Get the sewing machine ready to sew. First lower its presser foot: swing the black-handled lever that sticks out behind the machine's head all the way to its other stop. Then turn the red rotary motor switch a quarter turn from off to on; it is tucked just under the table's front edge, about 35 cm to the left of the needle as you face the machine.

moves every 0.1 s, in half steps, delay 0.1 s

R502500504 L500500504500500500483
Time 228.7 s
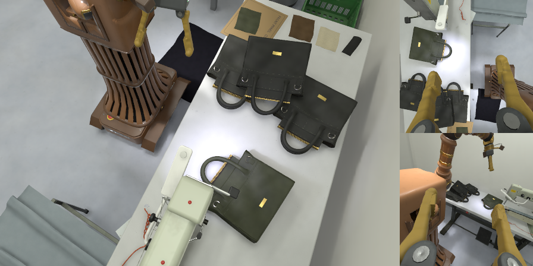C568 R352627406600507500499507400100e288614485 L479631358487590458402495519100e431590434

L510502492500496502500e497510458
L523506473500488504467e500518432
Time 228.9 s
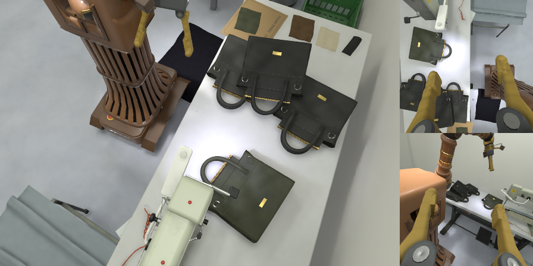C568 R352627406600507500499507400100e288614485 L479631358487590458402495519096e431590434

L542516445500478506500e513522406
L560522420500468510481e531526389
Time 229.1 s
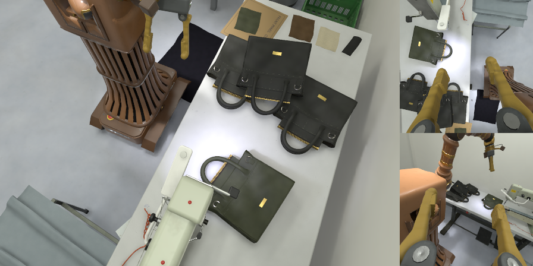C568 R352627406600507500499507400100e288614485 L481632355488590458401494515067e432590431

R502498504 L571528404498460512500
L577530398498458512477
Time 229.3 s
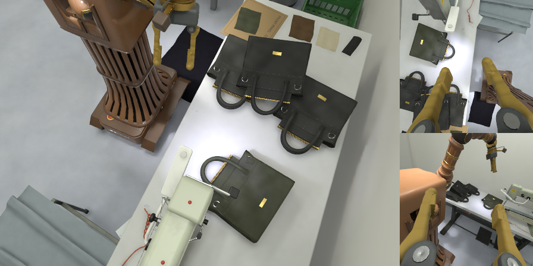C568 R352627406600507500499507400100e288614485 L486634347489590457401490505051e434592424

L579530394498456512500
L579530394498456512476
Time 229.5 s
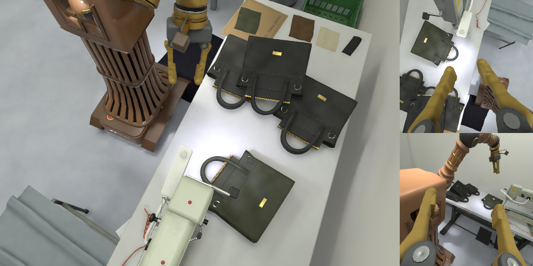C568 R352627406600507500499507400100e288614485 L493637338491589456401487492034e439593415

L579530394496456512500
L579530396496456512476
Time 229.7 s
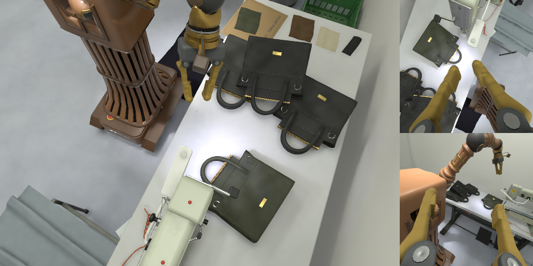C568 R352627406600507500499507400100e288614485 L499640329494589455404483479017e446597407

L575536396496456512500
L571544398496456514500
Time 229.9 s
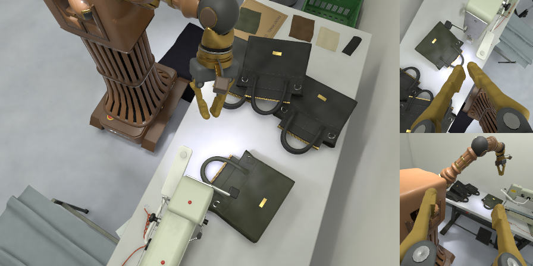C568 R352627406600507500499507400100e288614485 L506642319496589455408479467000e452601399

L563554400496454514500
L555564406496454514500
